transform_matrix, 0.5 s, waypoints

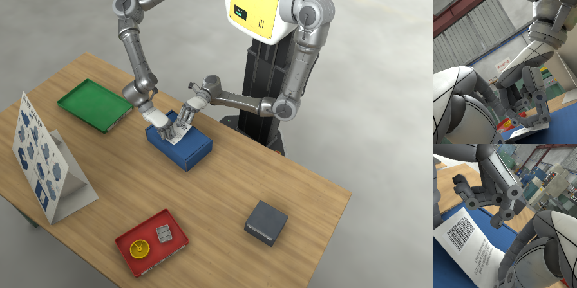R 590 -13 880, 0 27 -96, 2 96 27, 0, tips 19 45 119, 20 55 120, 7 48 68, -11 46 60. L 528 -8 909, 74 8 -67, -64 -23 -73, 23, tips 15 -23 122, 17 -75 124, 7 -47 78, -11 -44 69. Base. Camera 1148 687 2052, -46 -37 -81, -66 75 4
right matrix: -1.000 0.015 0.003 0.590 0.016 0.962 0.271 -0.013 0.001 0.271 -0.963 0.880; gripper: 0.000; thumb: 0.019 0.045 0.119; index: 0.020 0.055 0.120; middle: 0.007 0.048 0.068; ring: -0.011 0.046 0.060
left matrix: 0.206 -0.642 0.738 0.528 -0.971 -0.226 0.075 -0.008 0.118 -0.733 -0.670 0.909; gripper: 0.023; thumb: 0.015 -0.023 0.122; index: 0.017 -0.075 0.124; middle: 0.007 -0.047 0.078; ring: -0.011 -0.044 0.069
base: 0.000 0.000 0.000

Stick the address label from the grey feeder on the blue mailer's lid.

right matrix: -1.000 0.014 0.005 0.589 0.014 0.961 0.276 -0.013 -0.001 0.276 -0.961 0.878; thumb: 0.020 0.047 0.117; index: 0.023 0.052 0.117; middle: 0.007 0.048 0.071; ring: -0.011 0.045 0.063
left matrix: 0.206 -0.643 0.738 0.511 -0.972 -0.224 0.076 -0.008 0.117 -0.732 -0.671 0.906; gripper: 0.040; thumb: 0.013 -0.008 0.121; index: 0.016 -0.080 0.124; middle: 0.007 -0.048 0.079; ring: -0.011 -0.044 0.071
